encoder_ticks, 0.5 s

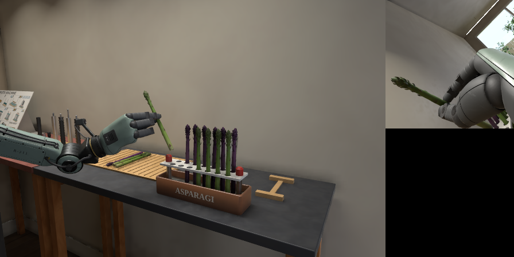R joints 70 -19 87 22 48 48, 201 -424 226, 60 -79 11, -73 -48 48, 0, tips 20 43 149, 22 68 151, 8 53 78, -13 51 69. Torso joints 771. Base. Camera -639 -500 354, 98 -5 -18, -5 -100 0
2847,1828,3036,2300,2594,2593,0,20,43,149,22,68,151,8,53,78,-13,51,69,771,0,0,2048

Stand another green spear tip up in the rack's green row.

2801,1851,3110,2714,2570,2356,0,19,50,147,23,61,148,8,53,78,-13,51,69,771,0,0,2048
